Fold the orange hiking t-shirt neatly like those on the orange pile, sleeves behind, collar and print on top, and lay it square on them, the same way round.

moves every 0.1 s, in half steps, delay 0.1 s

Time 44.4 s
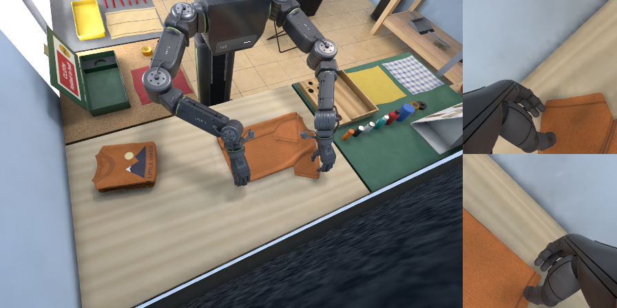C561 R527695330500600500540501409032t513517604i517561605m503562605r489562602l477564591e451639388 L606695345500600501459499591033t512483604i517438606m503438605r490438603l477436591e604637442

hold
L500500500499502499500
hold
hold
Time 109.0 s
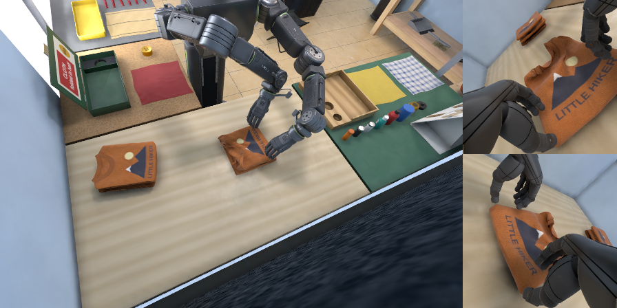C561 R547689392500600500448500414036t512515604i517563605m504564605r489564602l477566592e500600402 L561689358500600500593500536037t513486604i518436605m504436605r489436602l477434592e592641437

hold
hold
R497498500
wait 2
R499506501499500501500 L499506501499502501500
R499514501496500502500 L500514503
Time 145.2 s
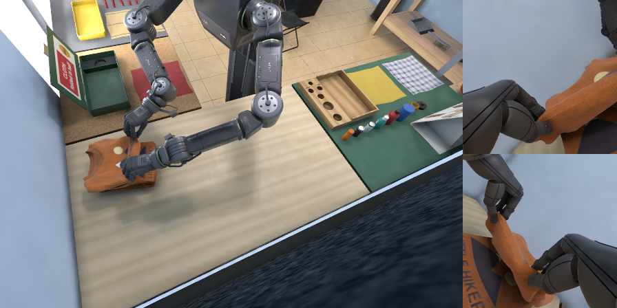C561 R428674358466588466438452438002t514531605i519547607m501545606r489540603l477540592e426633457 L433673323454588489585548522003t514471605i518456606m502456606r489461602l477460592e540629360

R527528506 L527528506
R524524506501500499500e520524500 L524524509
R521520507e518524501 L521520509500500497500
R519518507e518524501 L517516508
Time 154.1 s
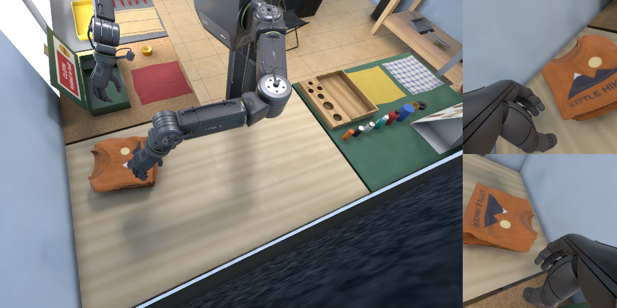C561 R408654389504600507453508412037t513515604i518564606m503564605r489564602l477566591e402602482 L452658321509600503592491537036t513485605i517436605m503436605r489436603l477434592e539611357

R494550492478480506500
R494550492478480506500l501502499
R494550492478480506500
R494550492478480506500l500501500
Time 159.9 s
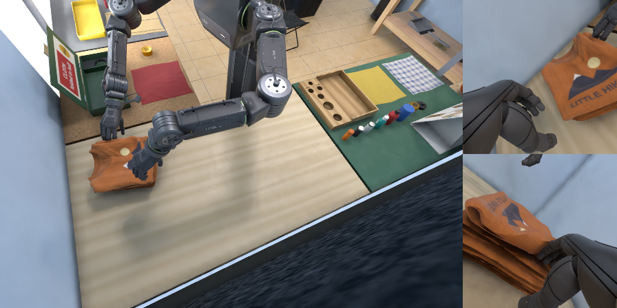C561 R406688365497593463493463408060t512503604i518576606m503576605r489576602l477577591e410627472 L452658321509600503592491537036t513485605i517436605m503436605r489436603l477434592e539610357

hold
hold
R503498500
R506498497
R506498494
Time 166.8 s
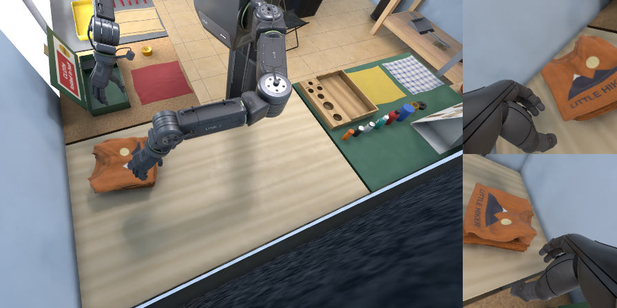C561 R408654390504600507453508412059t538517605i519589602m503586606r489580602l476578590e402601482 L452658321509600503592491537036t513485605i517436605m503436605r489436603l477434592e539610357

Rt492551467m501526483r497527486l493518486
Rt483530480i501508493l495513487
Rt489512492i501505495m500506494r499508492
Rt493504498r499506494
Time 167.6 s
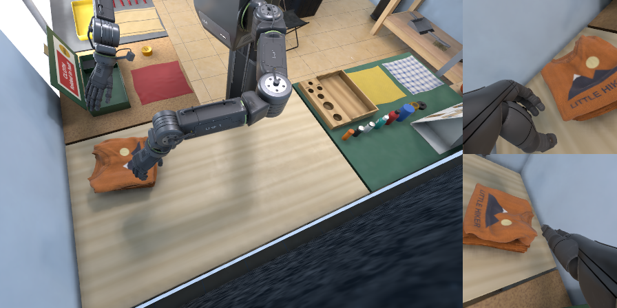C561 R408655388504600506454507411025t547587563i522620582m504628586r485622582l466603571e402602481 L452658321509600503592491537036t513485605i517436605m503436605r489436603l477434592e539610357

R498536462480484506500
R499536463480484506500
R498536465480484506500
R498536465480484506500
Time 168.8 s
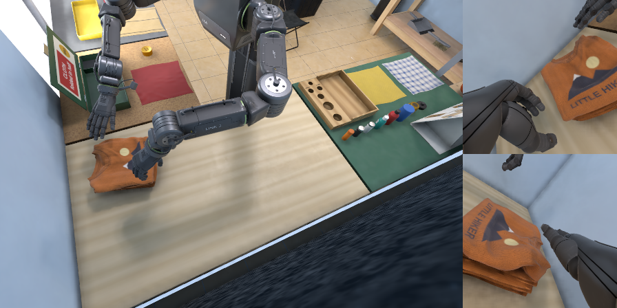C561 R406674367498597474482474405024t547587563i522620582m504628586r485622582l466603571e407620474 L452658321509600503592491537036t513485605i517436605m503436605r489436603l477434592e539610357

R499536463482484505500e532516461
R499536463480484506500e536518457
R498528470482488505500e533520462
R497514483e523516475
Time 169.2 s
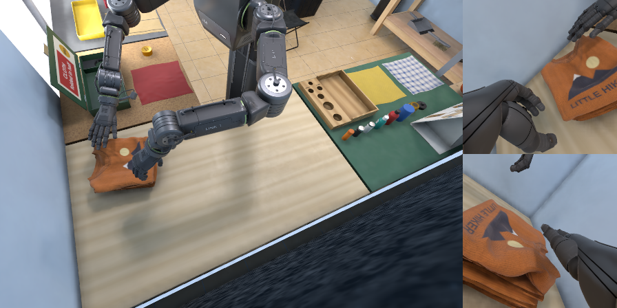C561 R406680360498593465492464407024t547587563i522620582m504628586r485622582l466603571e412624468 L452658321509600503592491537036t513485605i517436605m503436605r489436603l477434592e539610357

Re511508488
hold
hold
hold
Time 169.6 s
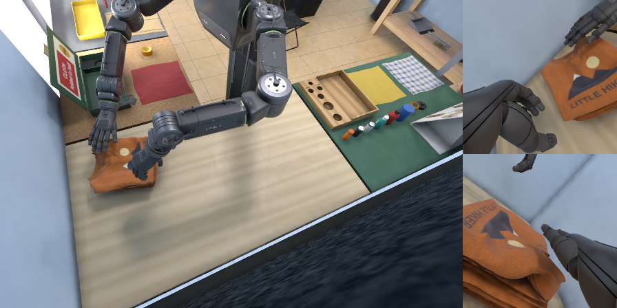C561 R405683357498591460495460409024t547587563i522620582m504628586r485622582l466603571e414625465 L452658321509600503592491537036t513485605i517436605m503436605r489436603l477434592e539610357

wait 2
R503500506
R503504506
R503510506
R504512507
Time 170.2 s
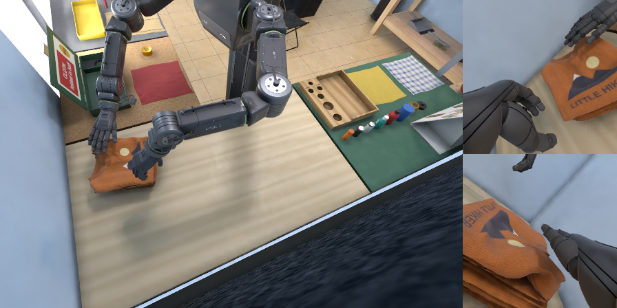C561 R405683357498591460495460409024t547587563i522620582m504628586r485622582l466603571e414626465 L452658321509600503592491537036t513485605i517436605m503436605r489436603l477434592e539610357

R503512508
R503512508
R502512507
R503510506
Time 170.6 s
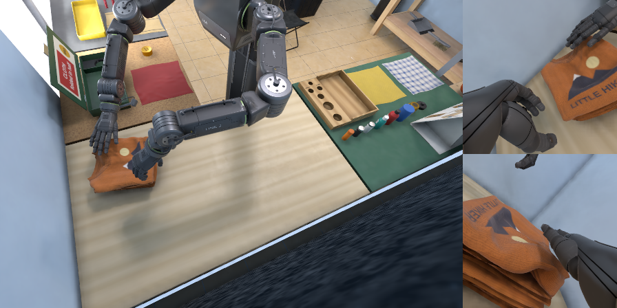C561 R405685357498591460495460409024t547587563i522620582m504628586r485622582l466603571e415628465 L452658321509600503592491537036t513485605i517436605m503436605r489436603l477434592e539610357

R503512506499498501500
R504512507
R504512507
R504512507
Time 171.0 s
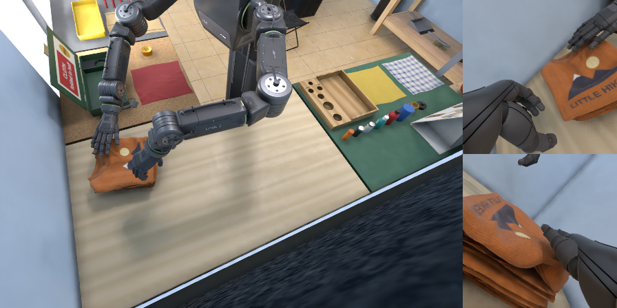C561 R405688357498591459496459409024t547587563i522620582m504628586r485622582l466603571e416631466 L452658321509600503592491537036t513485605i517436605m503436605r489436603l477434592e539610357

R503512506
R503510506
R504512507
R502510507
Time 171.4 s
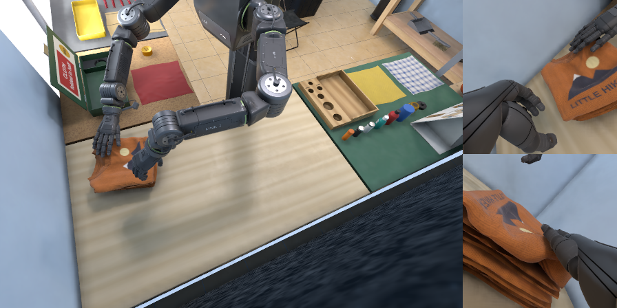C561 R405690358498591459496459409024t547587563i522620582m504628586r485622582l466603571e418634466 L452658321509600503592491537036t513485605i517436605m503436605r489436603l477434592e539610357

R502512507
R503512506
R504512507
R502510507
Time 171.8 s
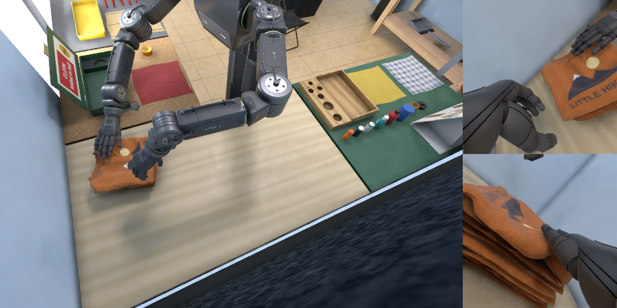C561 R405693358498591459496459409024t547587563i522620582m504628586r485622582l466603571e419636466 L452658321509600503592491537036t513485605i517436605m503436605r489436603l477434592e539610357

R502512507
R503510506
R503512506
R503510506
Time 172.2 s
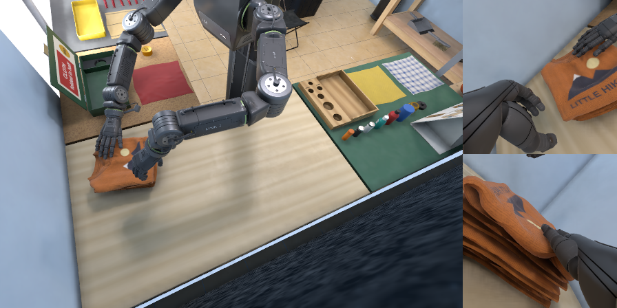C561 R405695358498591459496459409024t547587563i522620582m504628586r485622582l466603571e420639466 L452658321509600503592491537036t513485605i517436605m503436605r489436603l477434592e539610357

hold
R503500506
hold
hold
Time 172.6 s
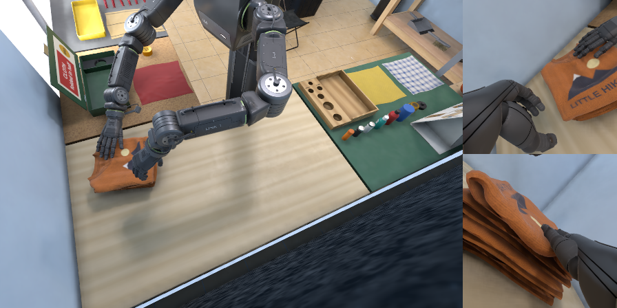C561 R405697358498591459496459409025t547587563i522621581m504629586r485622582l466603571e421640466 L452658321509600503592491537036t513485605i517436605m503436605r489436603l477434592e539610357

Rt501500500
Rr501499500
hold
R502500504t499500500
R502502504
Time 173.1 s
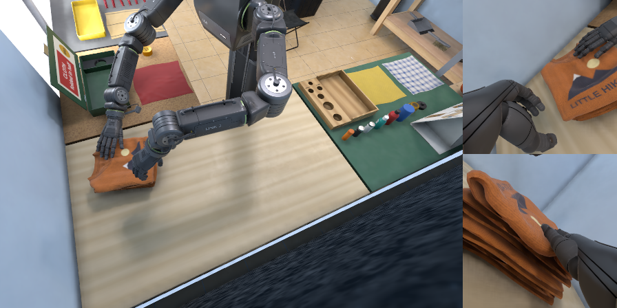C561 R405697358498591459496459409025t547587562i522621581m504629586r485621582l466603571e421640466 L452658321509600503592491537036t513485605i517436605m503436605r489436603l477434592e539610357

R503504506
R503504506
R503504506
R502504504
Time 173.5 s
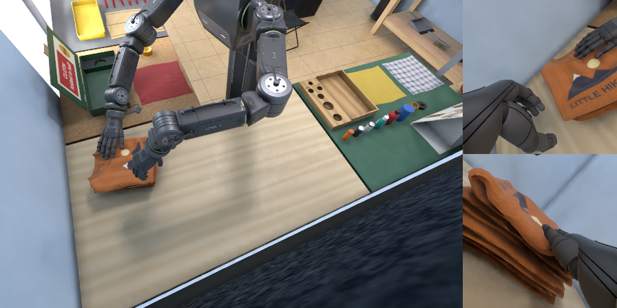C561 R405698358498591459497459409025t546587562i522621581m504629585r486621581l466603571e422641466 L452658321509600503592491537036t513485605i517436605m503436605r489436603l477434592e539610357

R502504504503500500500r499500501
hold
hold
Rt501500500i501498502
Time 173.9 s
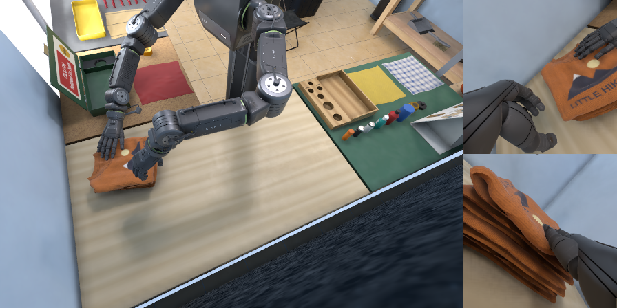C561 R406698359498591459496459409026t546587562i522621580m504630584r485623581l466603571e423642465 L452658321509600503592491537036t513485605i517436605m503436605r489436603l477434592e539610357

Rm500499502r500499502
Ri501498503
Rm500498503
Rt500500501i500497503r500499501
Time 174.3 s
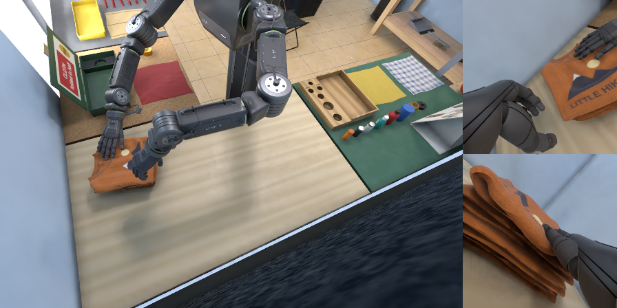C561 R405698359498591459496459409026t547587562i523622580m504630584r485623581l466603571e423642465 L452658321509600503592491537036t513485605i517436605m503436605r489436603l477434592e539610357

Ri500498502m499499501
Rt501499501i500498502
Rt499500500i500498503r500498502
hold
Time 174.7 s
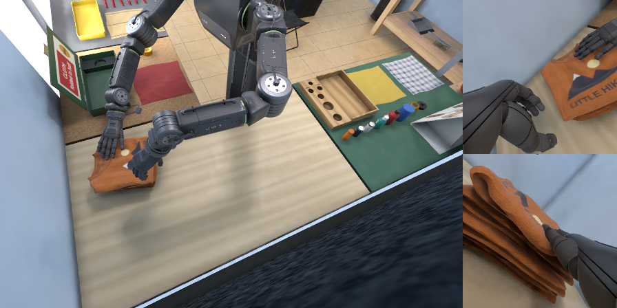C561 R406698358498591459496459409026t547587563i522621581m503630585r485622581l466603571e423642465 L452658321509600503592491537036t513485605i517436605m503436605r489436603l477434592e539610357

R502498504i501497503m500499500
R502486504i501499501r500499501
R502474504i501499501m500500499
R502466504i501498501m500500499
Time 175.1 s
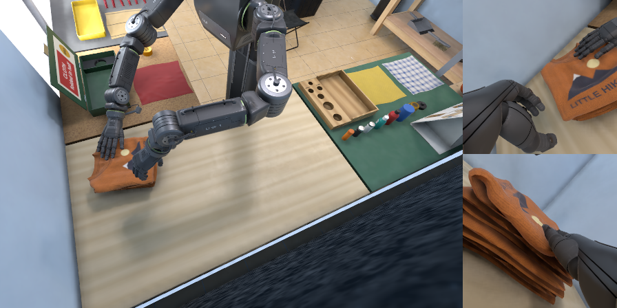C561 R406697358498591459496459409025t546587562i523620582m503628587r485621583l466603571e422641465 L452658321509600503592491537036t513485605i517436605m503436605r489436603l477434592e539610357

R502460504i500499501m500500498r500500499e473454499
R503458506i500501499m500501497r500501499e474450498
R503458506e477450498
R503460506e482454499
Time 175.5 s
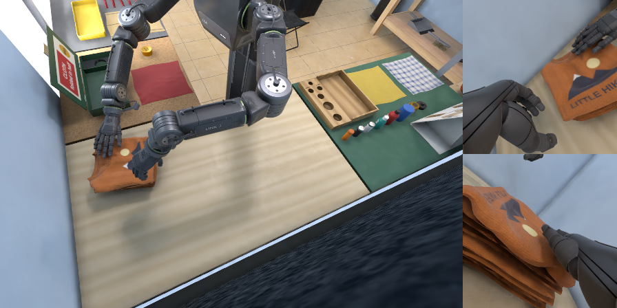C561 R405691358498592460496460409023t546587562i523620582m503627589r485621582l466603571e418634466 L452658321509600503592491537036t513485605i517436605m503436605r489436603l477434592e539610357

R503460506e483460500
R503460506e485468505
R504460510503502500500e483474509
R508460521508506497500e478476520
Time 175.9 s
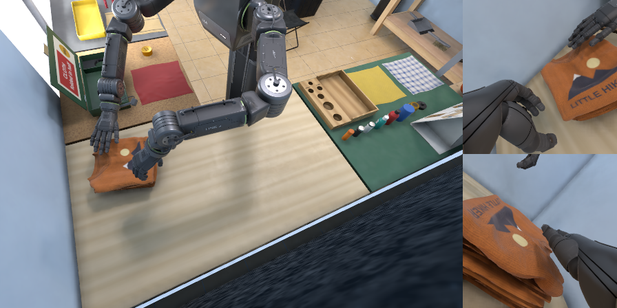C561 R405685358498592460496460408024t546587562i523620582m503627589r485622582l466603571e414627466 L452658321509600503592491537036t513485605i517436605m503436605r489436603l477434592e539610357

R508458532513512495500e473484532
R508458541515516495500
R507458542517518497500
R505458544517518497500
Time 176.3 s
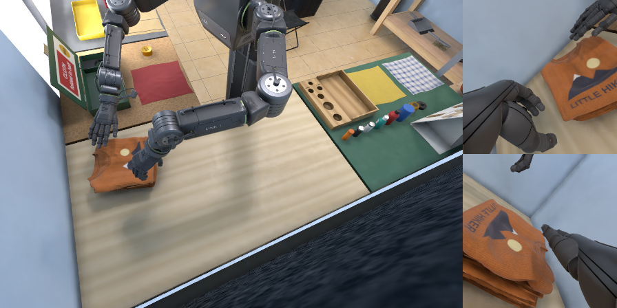C561 R406679363498594467489467406024t546587562i523620582m503627589r485622582l466603571e410624470 L452658321509600503592491537036t513485605i517436605m503436605r489436603l477434592e539610357

R505460541518516495500
R505460541518516495500
R505462541520516494500
R505460541520516494500
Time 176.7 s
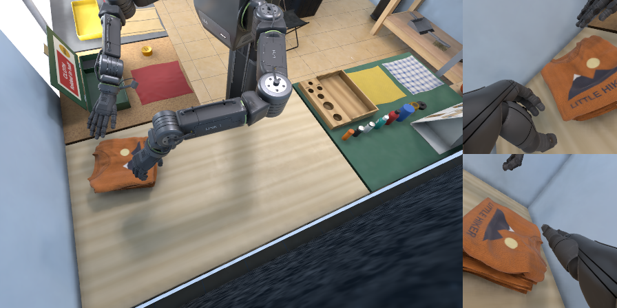C561 R407672370497597477479477405024t546587562i523620582m503627589r485622582l466603571e406620475 L452658321509600503592491537036t513485605i517436605m503436605r489436603l477434592e539610357

R504460542520516494500
R505460541518516495500
R504462542518516495500e492460506
R504462540518518495500
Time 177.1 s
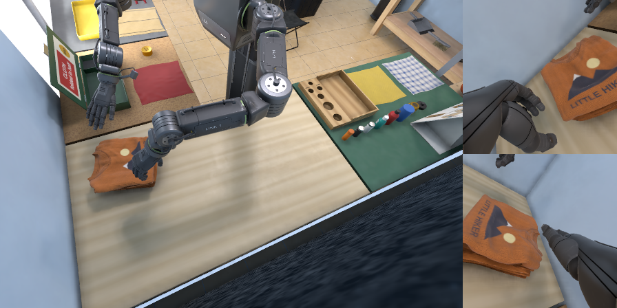C561 R407666377499599488469488406024t546587562i523620582m503627588r485622582l466603571e404614478 L452658321509600503592491537036t513485605i517436605m503436605r489436603l477434592e539610357

R502460541520518494500
R505460541520516494500
R504460542520516494500
R504462542520516494500
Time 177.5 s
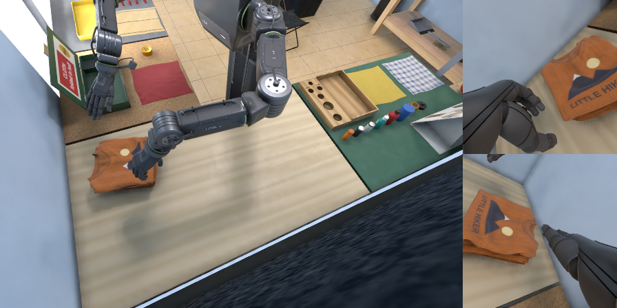C561 R408659384501600499460500408024t546587562i523620582m503627588r485622582l466603571e402607480 L452658321509600503592491537036t513485605i517436605m503436605r489436603l477434592e539610357

R504464537518516495500
R503476525
hold
hold
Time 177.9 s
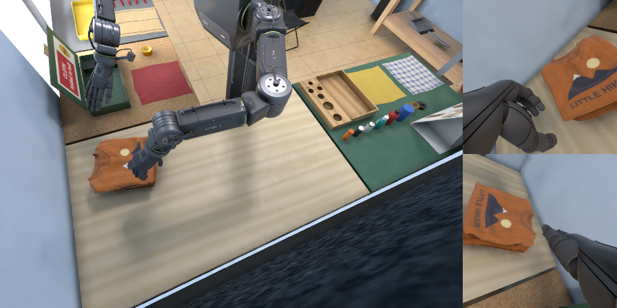C561 R409654389504600508453509412024t546587562i523620582m503627588r485622582l466603571e402602481 L452658321509600503592491537036t513485605i517436605m503436605r489436603l477434592e539610357

hold
R502496504 L504494507t500501500i500499500m500499500r500499500l500499500
R503492506 L509492508t500507500i500493500m500493500r500493500l500493500
R504488507 L514488511t500512500i500488500m500488500r500488500l500489499
R506486506 L517486514t500516500i500484500m500484500r500485500l500486497
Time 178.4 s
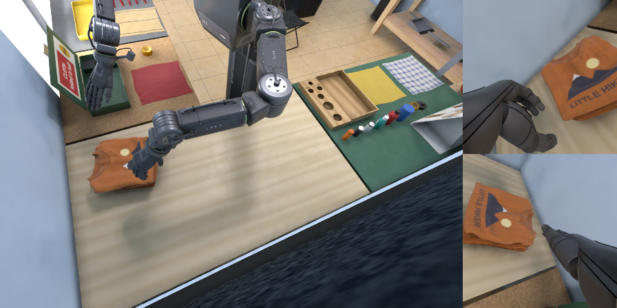C561 R409654389504600508453509412024t546587562i523620582m503627588r485622582l466603571e402602481 L453657321509600503592491537040t512487605i517435605m503434605r489434603l477432592e540610357

R506484506 L519484515t500517499i500484500m500483500r501485499l500487495
R507484507 L520482516t500514498m500486500r501488499l500489495
R507482507 L523480516i500494499
R509482508 L524480518i500496499m500496500r500495500
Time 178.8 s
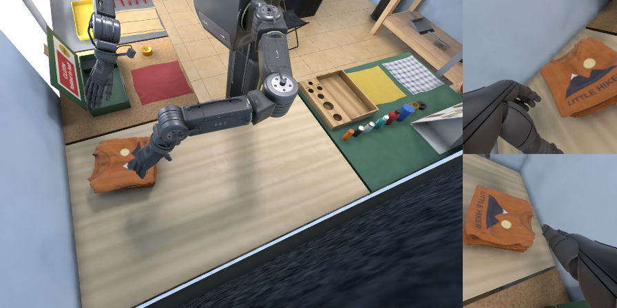C561 R410651390504600508453509412024t546587562i523620582m503627588r485622582l466603571e402601481 L456655323509600503592491537079t512506604i518414605m503414605r490416602l477415587e543609357

R509480508 L524480518r500496500
R509480508 L523480519
R509480508 L523480516
R507480507 L523480516
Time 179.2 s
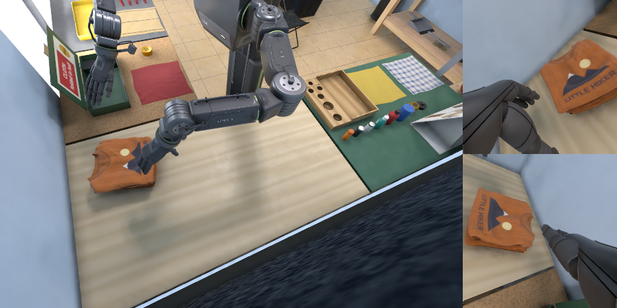C561 R411648391504600508453509412024t546587562i523620582m503627588r485622582l466603571e402599482 L460652325509600503592491537081t512510603i518411604m503410605r490410602l477412586e548608357

R506482508 L522482515
R504484507 L519482515
R504486507 L516486512
R506488506 L513488512
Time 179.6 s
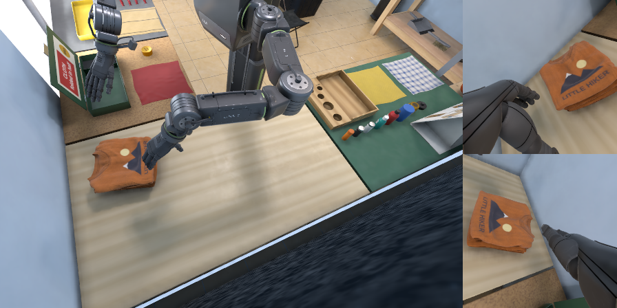C561 R412645391504600508453509412024t546587562i523620582m503627588r485622582l466603571e402598482 L463649328508600503592491537081t512510603i518411604m503410605r490410602l477412586e552607358

L509492508
hold
hold
hold
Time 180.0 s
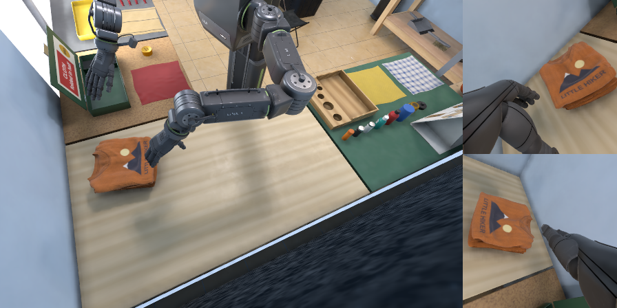C561 R413644392504600508453509412024t546587562i523620582m503628588r485622582l466603571e402597482 L465648329509600503592491537081t512510603i518411604m503410605r490410602l477412586e554607358

hold
Rm500502497
Rm500501498
Rm500502497
Rm500502497
hold
Ri499500500
Rt508495503i499497504m500502498
Rt519475516i497489512m500496504r501496504l501499502
Rt514450531i496481516m500478514r502489510l503496506
Rt487429538i496474517m500470516r504476517l506491510
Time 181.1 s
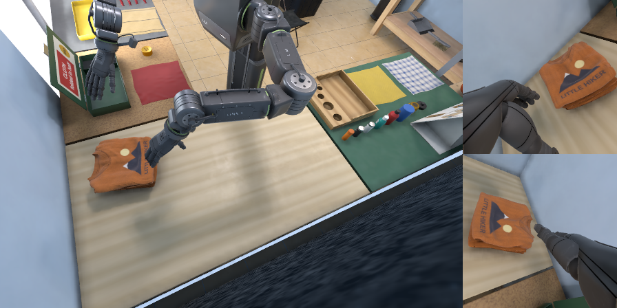C561 R413644392504600508453509412032t560574571i521613589m503625591r486619584l467603572e402597482 L465648329509600503592491537081t512510603i518411604m503410605r490410602l477412586e554607358

Rt455427527i498481511m500472511l507489510
Rt453449512i499488506r502486507l507489509
Rt471472500m500491501r501489504
Rt490488497m500496500l502496503
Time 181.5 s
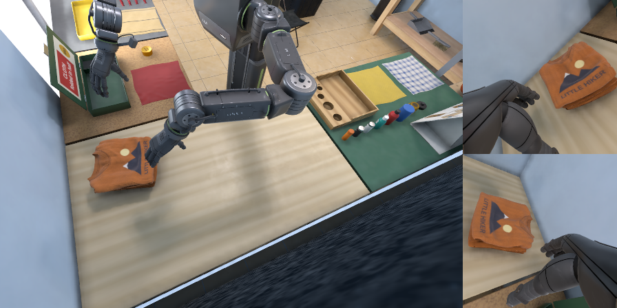C561 R413644392504600508453509412081t521497605i518591603m503593606r489596600l475590584e402597482 L465648329509600503592491537081t512510603i518411604m503410605r490410602l477412586e554607358

Rt494495499l501499501
hold
hold
hold
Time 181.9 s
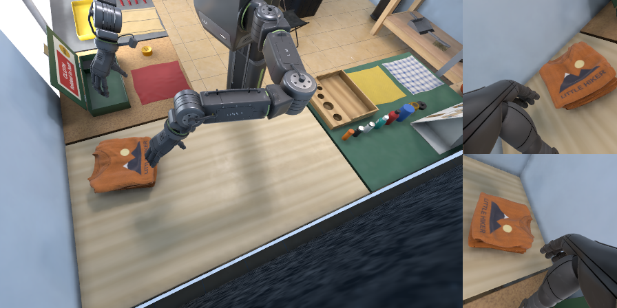C561 R413644392504600508453509412081t513489603i518590604m503590605r489590602l476588586e402597482 L465648329509600503592491537081t512510603i518411604m503410605r490410602l477412586e554607358

hold
hold
hold
hold
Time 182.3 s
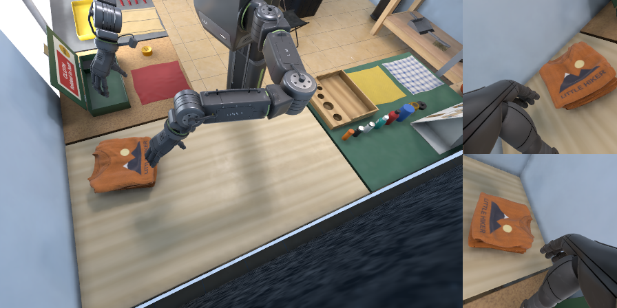C561 R413644392504600508453509412081t513489603i518590604m503590605r489590602l477588586e402597482 L465648329509600503592491537081t512510603i518411604m503410605r490410602l477412586e554607358

hold
hold
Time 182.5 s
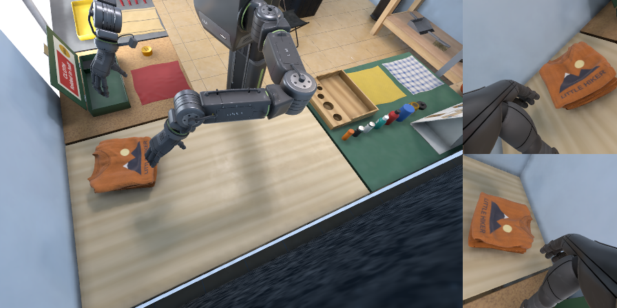C561 R413644392504600508453509412081t513489603i518590604m503590605r489590602l477588586e402597482 L465648329509600503592491537081t512510603i518411604m503410605r490410602l477412586e554607358

hold
hold
hold
hold
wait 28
done
